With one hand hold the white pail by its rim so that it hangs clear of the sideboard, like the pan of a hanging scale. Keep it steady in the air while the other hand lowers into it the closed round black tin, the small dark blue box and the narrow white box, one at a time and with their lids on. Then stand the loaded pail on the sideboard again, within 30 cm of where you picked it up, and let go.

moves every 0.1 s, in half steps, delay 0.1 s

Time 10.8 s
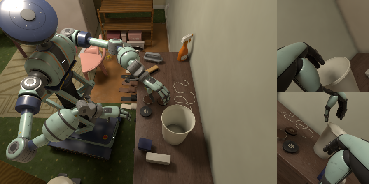C553 R466717368521598502597479513096t515488623i521606624m504606625r487607622e363693320 L523697383531587461429548552064t515493625i521414626m504414625r488413622e453689489

L511502479517506491500
L499496492508504495500
hold
hold
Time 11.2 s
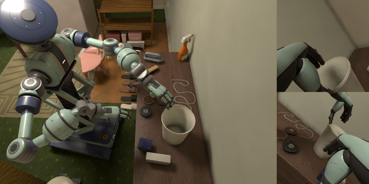C553 R465717368521598503597479513096t515488623i521606624m504606625r487607622e363694320 L526698378534589469435546560064t515493625i521414626m504414625r488413622e448681477

hold
hold
hold
hold
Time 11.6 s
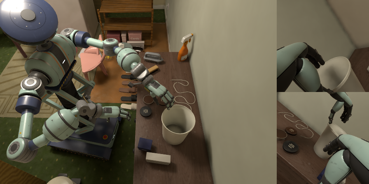C553 R466717368520598502597479513096t515488623i521606624m504606625r487607622e363694320 L526698378534588468435547560064t515493625i521414626m504414625r488413622e448681478

L486500507
hold
hold
hold
